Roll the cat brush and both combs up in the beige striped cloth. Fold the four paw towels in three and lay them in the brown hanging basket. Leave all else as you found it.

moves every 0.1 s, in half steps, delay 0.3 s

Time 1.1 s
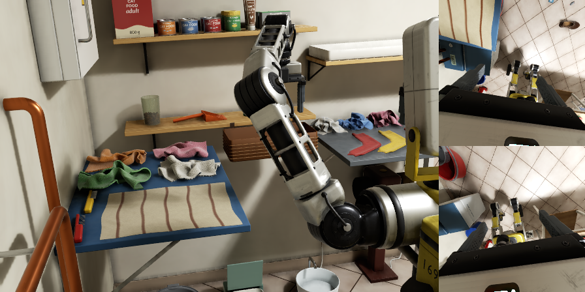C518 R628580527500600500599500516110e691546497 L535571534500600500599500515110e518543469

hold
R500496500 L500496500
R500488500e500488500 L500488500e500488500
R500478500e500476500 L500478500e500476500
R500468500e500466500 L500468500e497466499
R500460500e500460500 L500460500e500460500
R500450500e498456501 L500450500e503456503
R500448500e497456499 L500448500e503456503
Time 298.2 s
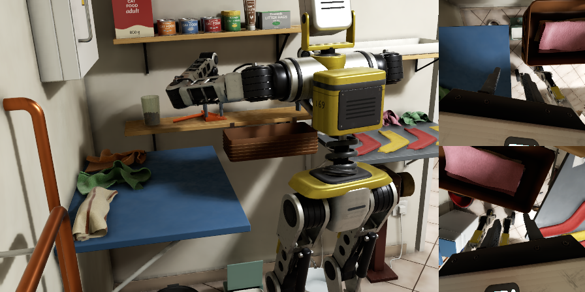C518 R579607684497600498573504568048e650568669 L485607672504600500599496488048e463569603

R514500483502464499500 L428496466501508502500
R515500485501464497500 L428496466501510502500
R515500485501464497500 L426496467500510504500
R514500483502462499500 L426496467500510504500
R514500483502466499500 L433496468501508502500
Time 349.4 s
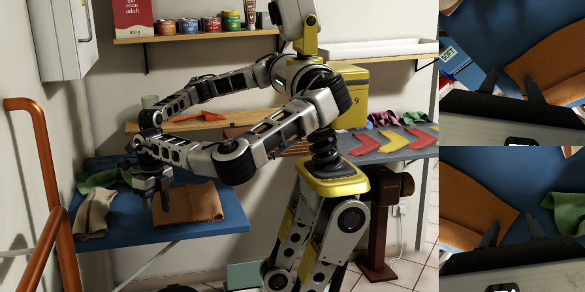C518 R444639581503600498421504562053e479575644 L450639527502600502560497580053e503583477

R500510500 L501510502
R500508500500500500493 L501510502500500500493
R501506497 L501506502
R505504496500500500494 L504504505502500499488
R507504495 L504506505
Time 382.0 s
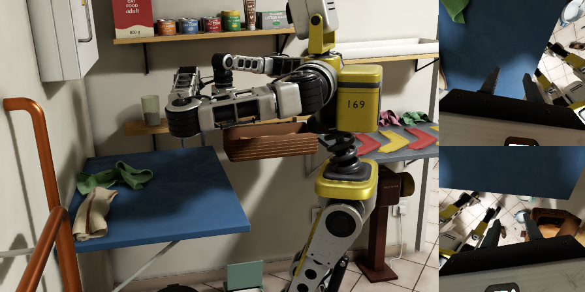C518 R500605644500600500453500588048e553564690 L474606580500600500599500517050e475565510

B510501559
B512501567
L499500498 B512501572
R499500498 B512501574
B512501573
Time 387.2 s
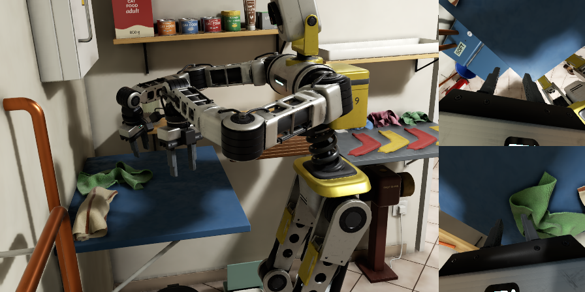C518 R427621612503593536449533420039e474564643 L470606525500600500576500565050e508565465

R500510496516468493500
R499510494516468493500
R499512494516470493500
R499518498516470493500
R498524501516470493500
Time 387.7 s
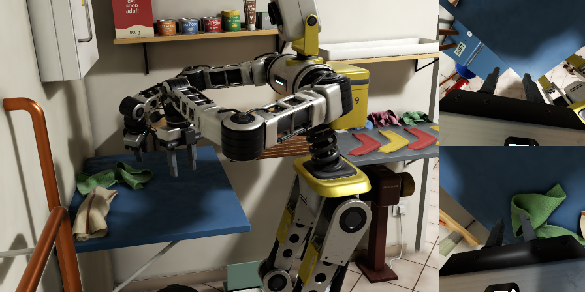C518 R427623611497587549473546415035e474565640 L470606525500600500576500565050e508565465

R497526503515472494500
R497526503515472494500
R496526502515470494500e496502486
R496526500515470494500
R496524502517472495500
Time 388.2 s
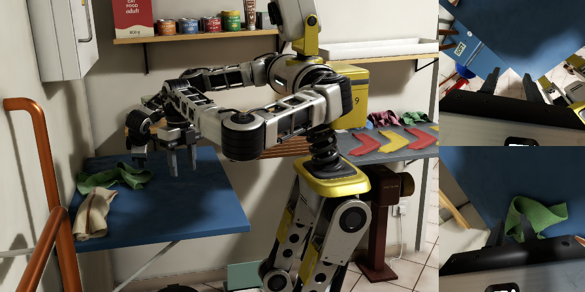C518 R426629610487580559500560420035e473567636 L470606525500600500576500565050e508565465

R498526501515472494500
R498516501509482496500
hold
R500500500
hold
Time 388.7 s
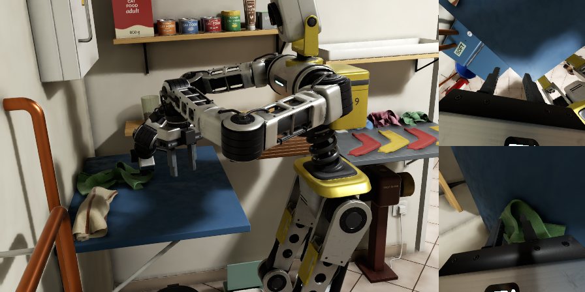C518 R426636611475571565525570433035e473568633 L470606525500600500576500565050e508565465

hold
R498504505
R495508513
R495508518
R494508516
R496506515
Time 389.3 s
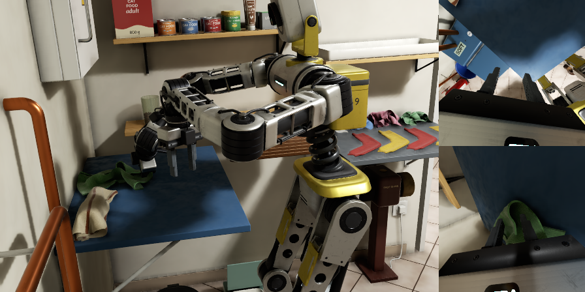C518 R425637612473571566527571435035e473569633 L470606525500600500576500565050e508565465

R494502516
R494500516
R493500514
R493500514
R493498514
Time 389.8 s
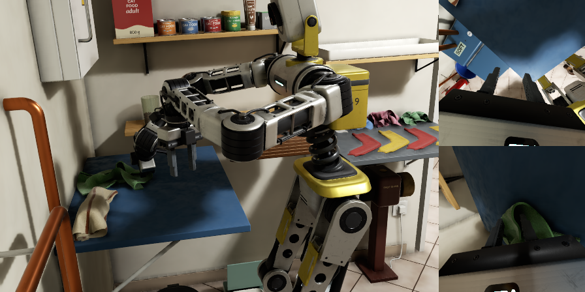C518 R424638616473571566527571434035e473569635 L470606525500600500576500565050e508565465

R491496509
R489494500500500500497
R489494496
R489494496
R489494496
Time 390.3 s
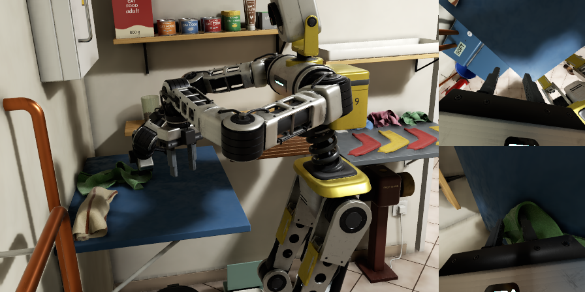C518 R421638619474571566526571435035e474569637 L470606525500600500576500565050e508565465

R491494495500500500496
R491494495
R492494497
hold
R499500498
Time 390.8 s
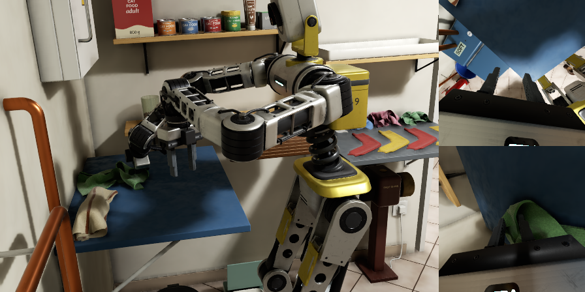C518 R419636618474571566527571435028e473569635 L470606525500600500576500565050e508565465

hold
hold
R499502498500500500494
R499504498500500500488
R499506498
R499506498500500500494
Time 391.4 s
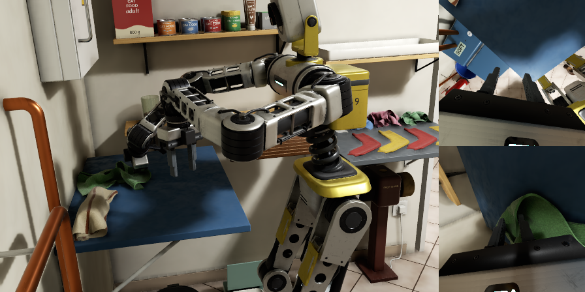C518 R418636618474571566527571435028e473568634 L470606525500600500576500565050e508565465

R499506498
R500506496500500500495
R500506496500500500495
R502506495
hold
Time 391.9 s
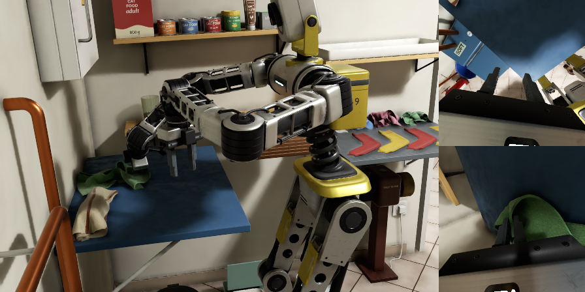C518 R418637617474571566527571434009e473569633 L470606525500600500576500565050e508565465

hold
hold
hold
hold
hold
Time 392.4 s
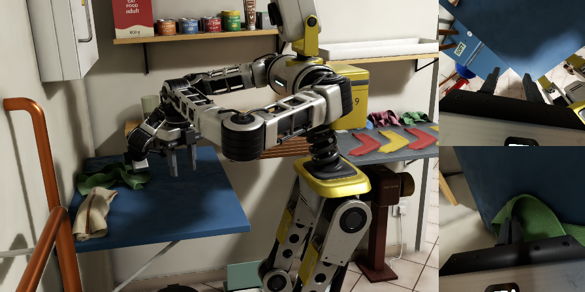C518 R418638616474571566527571435003e473570632 L470606525500600500576500565050e508565465

hold
R505482507491512504500 L498502514500508500500
R510464513484524507500 L497506528500516500500
R512456517480528509500 L496506535500518500500
R514460516480528509500 L495506533500516500500
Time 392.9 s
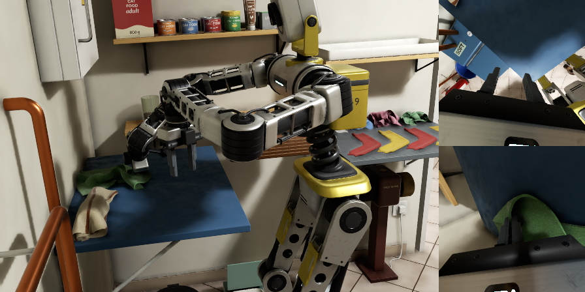C518 R418638616474571566527571435003e473570632 L470606525500600500576500565050e508565465

R519470518480528509500 L495504524500514500500
R524482520482526508500 L498504514500510500500
R526488524482526508500 L499502512500510500500
R528490523481526506500 L499502512500508500500
R527490521481526506500 L499502512500508500500
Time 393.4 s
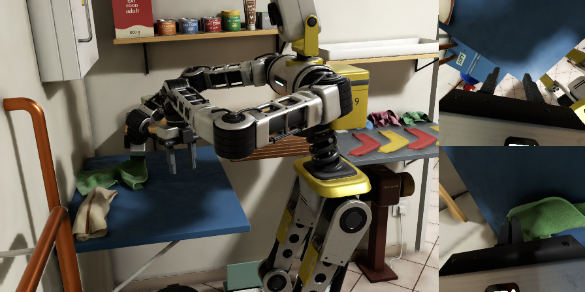C518 R422628620483580558504559419003e474565643 L469608533500600499584500554050e504566471

R527490521483526505500 L499504512501510502500
R525488522484526507500e521490543 L499504512501510502500
R527490521482526508500e525488546 L499502512500508500500
R532496519482526508500 L499502512500508500500
R539504518481526506500 L500504511500510500500
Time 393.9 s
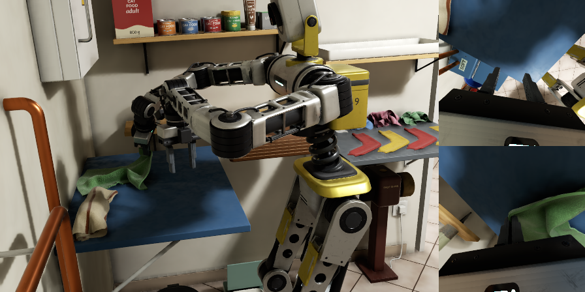C518 R429625626490588546480544412003e479564656 L469608536500600500589500546050e502566473

R542506516481526506500 L500504511500510500500
R542506516482528508500 L499502512500508500500
R541506515482528508500 L499502512500508500500
R541506515481526506500 L498502510500508500500
R541506515481526506500 L499504512500508500500
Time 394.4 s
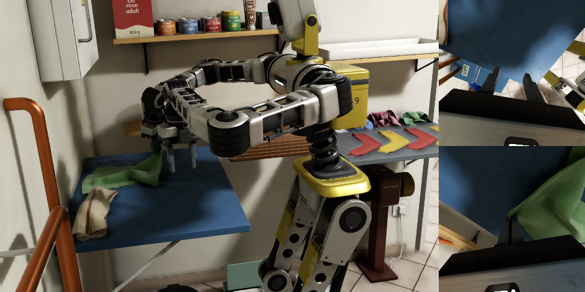C518 R438625631493594533456526414003e487563669 L469609539500600500592500538050e501566475

R544506516482526508500 L499504512500510500500
R544508511482526508500 L498504514500512500500
R548512505481526506500 L498502514500512500500
R549512502481526506500 L498504516500512500500
R549512502484524507500 L498504514500510500500
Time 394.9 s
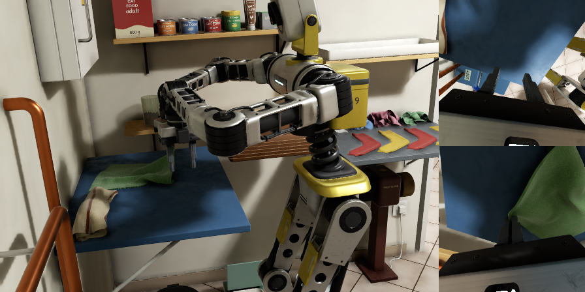C518 R449626635492598518434508425003e500563681 L468610542500600500595500531050e500566478

R549512502484524507500 L498504516500510500500
R550512500482524508500 L498504516500512500500
R550510493483524505500 L499504518500516500500
R549510487485520505500 L498504521500518500500
R547512483487518506500 L497506523500518500500
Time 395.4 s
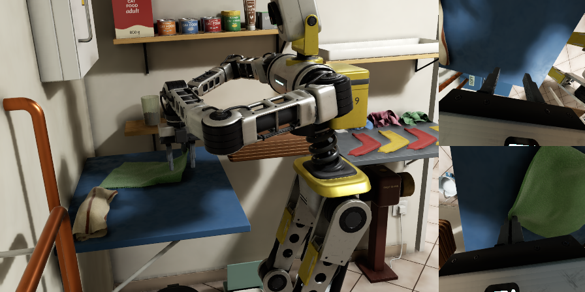C518 R463629636487599504418491443003e514562690 L468611546500600500598500520050e498567482

R546512484489518505500 L496506521500516500500
R528506490492512501500 L498504514
R510502498
L500500500501502502500
hold
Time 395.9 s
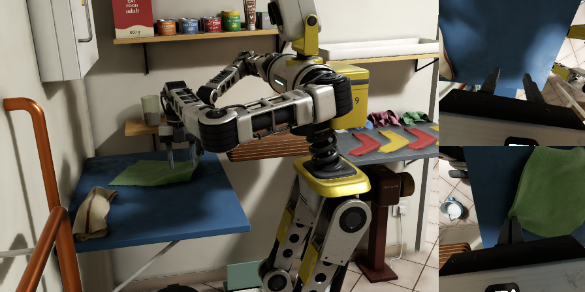C518 R476632633481598493410480462003e525560694 L467612552500600499600500505050e496567486

R500500500 L500500500500500500500
L500500500
R499496498 L500500500502500499500
R493478488500502500500 L501502497505504502500
R487456480501504497500 L500506496511508504500
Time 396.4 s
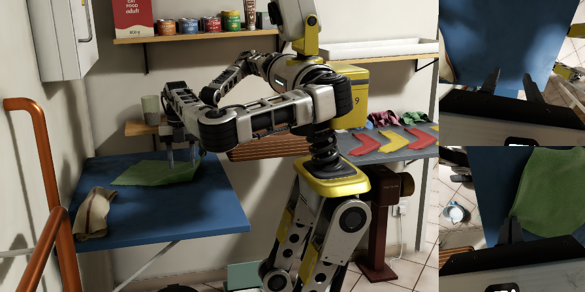C518 R477633633481598492409480463003e526559695 L467613552500600500600500503050e496567487

R484446474501506497500 L499508494512510503500
R482446475501506497500 L500508496512510503500
R482448475500506496500 L500508496512510503500
R484448474502506495500 L500506496512510503500
R485448472 L500506496511508504500
